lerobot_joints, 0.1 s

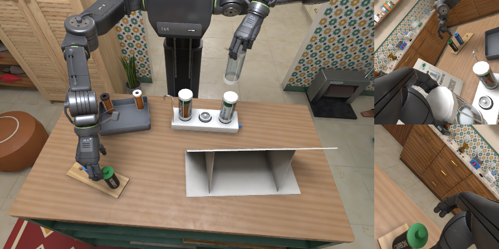R joints 91 23 -101 47 84 -49 24, 737 -190 164, -2 1 -100, 100 9 -2, 69, tips 12 -2 105, 20 79 106, 6 80 105, -8 34 56, -18 33 50. L joints 150 76 -119 133 104 -68 26, 389 220 353, 0 0 -100, -85 53 0, 49, tips 12 -6 104, 20 -68 105, 6 -68 106, -8 -36 47, -18 -35 43. Torso joints 739. Base. Camera 1012 85 775, -59 -3 -80, -6 100 2
{"right_j1.pos": 90.8, "right_j2.pos": 23.0, "right_j3.pos": -101.0, "right_j4.pos": 47.2, "right_j5.pos": 84.1, "right_j6.pos": -48.6, "right_j7.pos": 24.3, "right_grip.pos": 85, "right_thumb_x.pos": 12.4, "right_thumb_y.pos": -1.6, "right_thumb_z.pos": 104.6, "right_index_x.pos": 20.1, "right_index_y.pos": 79.4, "right_index_z.pos": 105.7, "right_middle_x.pos": 5.8, "right_middle_y.pos": 79.7, "right_middle_z.pos": 105.5, "right_ring_x.pos": -8.2, "right_ring_y.pos": 33.9, "right_ring_z.pos": 55.5, "right_little_x.pos": -17.9, "right_little_y.pos": 32.8, "right_little_z.pos": 50.3, "left_j1.pos": 149.6, "left_j2.pos": 75.8, "left_j3.pos": -119.4, "left_j4.pos": 133.1, "left_j5.pos": 103.6, "left_j6.pos": -68.4, "left_j7.pos": 26.2, "left_grip.pos": 61, "left_thumb_x.pos": 11.9, "left_thumb_y.pos": -5.8, "left_thumb_z.pos": 104.4, "left_index_x.pos": 19.8, "left_index_y.pos": -67.9, "left_index_z.pos": 105.3, "left_middle_x.pos": 5.6, "left_middle_y.pos": -67.6, "left_middle_z.pos": 105.5, "left_ring_x.pos": -8.2, "left_ring_y.pos": -35.9, "left_ring_z.pos": 46.7, "left_little_x.pos": -18.3, "left_little_y.pos": -35.1, "left_little_z.pos": 42.6, "t1.pos": 739.2, "forward.pos": 0.0, "left.pos": 0.0, "turn_left.pos": 0.0}

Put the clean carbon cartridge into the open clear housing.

{"right_j1.pos": 90.4, "right_j2.pos": 21.9, "right_j3.pos": -101.0, "right_j4.pos": 45.5, "right_j5.pos": 83.5, "right_j6.pos": -47.9, "right_j7.pos": 24.5, "right_grip.pos": 86, "right_thumb_x.pos": 12.5, "right_thumb_y.pos": -2.4, "right_thumb_z.pos": 104.6, "right_index_x.pos": 20.1, "right_index_y.pos": 80.1, "right_index_z.pos": 105.6, "right_middle_x.pos": 5.7, "right_middle_y.pos": 80.2, "right_middle_z.pos": 105.9, "right_ring_x.pos": -8.2, "right_ring_y.pos": 34.0, "right_ring_z.pos": 55.9, "right_little_x.pos": -17.8, "right_little_y.pos": 32.8, "right_little_z.pos": 50.4, "left_j1.pos": 149.6, "left_j2.pos": 75.8, "left_j3.pos": -119.4, "left_j4.pos": 133.1, "left_j5.pos": 103.7, "left_j6.pos": -68.3, "left_j7.pos": 26.2, "left_grip.pos": 43, "left_thumb_x.pos": 14.7, "left_thumb_y.pos": -39.8, "left_thumb_z.pos": 97.4, "left_index_x.pos": 18.1, "left_index_y.pos": -51.1, "left_index_z.pos": 102.3, "left_middle_x.pos": 5.4, "left_middle_y.pos": -51.7, "left_middle_z.pos": 100.8, "left_ring_x.pos": -8.2, "left_ring_y.pos": -36.1, "left_ring_z.pos": 46.5, "left_little_x.pos": -18.1, "left_little_y.pos": -35.1, "left_little_z.pos": 42.6, "t1.pos": 739.3, "forward.pos": 0.1, "left.pos": 0.1, "turn_left.pos": 0.0}
